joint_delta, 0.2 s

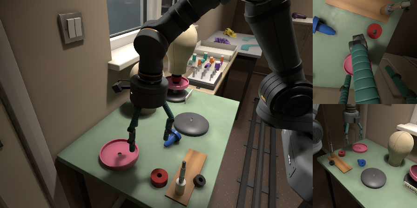R joints -16 -3 24 110 -11 49 129, 549 166 132, 5 4 -100, -82 57 -2, 117. Torso joints 719. Camera 335 567 546, 34 -77 -54, -90 -43 4

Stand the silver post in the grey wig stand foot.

R513455412592514438360477
